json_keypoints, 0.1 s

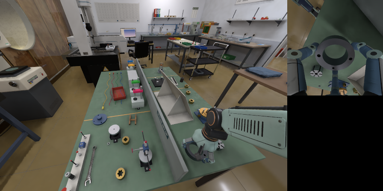R 274 -63 66, 7 -2 -100, 96 27 6, 91, tips 0 -53 146, 46 26 147, -46 27 147. Base. Camera 68 207 571, 79 -3 -62, -3 -100 0
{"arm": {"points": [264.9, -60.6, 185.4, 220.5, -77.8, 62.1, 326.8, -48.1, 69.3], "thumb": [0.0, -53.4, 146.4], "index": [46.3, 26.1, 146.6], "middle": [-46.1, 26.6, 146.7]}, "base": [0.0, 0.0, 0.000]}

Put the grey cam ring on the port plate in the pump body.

{"arm": {"points": [271.3, -72.9, 218.4, 251.3, -84.0, 91.2, 344.5, -75.4, 112.0], "thumb": [0.0, -19.5, 139.4], "index": [3.5, 2.0, 131.8], "middle": [-3.5, 2.2, 131.7]}, "base": [0.1, 0.0, 0.000]}
